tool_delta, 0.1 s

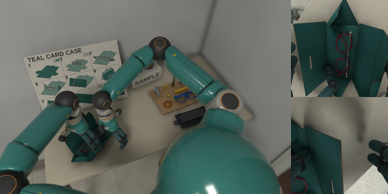R -117 825 451, 11 98 -16, 86 -17 -48, 87, tips 0 -53 146, 12 52 147, -12 52 147. L -229 758 416, 3 100 -3, -87 4 49, 126, tips 0 75 145, 12 -74 147, -12 -74 147. Base. Camera 852, 2 76 65, 100 -3 0

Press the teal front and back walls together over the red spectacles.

R502498510496500500510t500490500i500500500m500500500 L500487516497500500500t500500500i500500500m500500500 B500500500
